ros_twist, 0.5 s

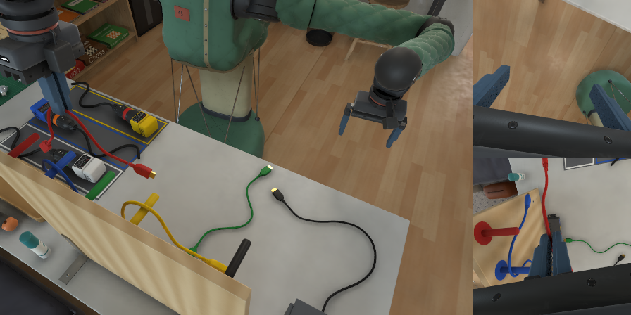R 856 116 375, 16 -2 -99, -98 6 -16, 4. L 491 646 122, 0 0 -100, 0 -100 0, 110. Camera 1127 524 743, -58 -21 -79, -35 94 0

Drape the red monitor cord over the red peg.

right_twist: {linear: {x: 0.144, y: -0.037, z: 0.008}, angular: {x: 0.01, y: -0.01, z: -0.12}}
right_gripper: {position: 0.000}
left_twist: {linear: {x: 0.003, y: 0.000, z: -0.002}, angular: {x: 0.00, y: 0.00, z: 0.00}}
left_gripper: {position: 0.110}
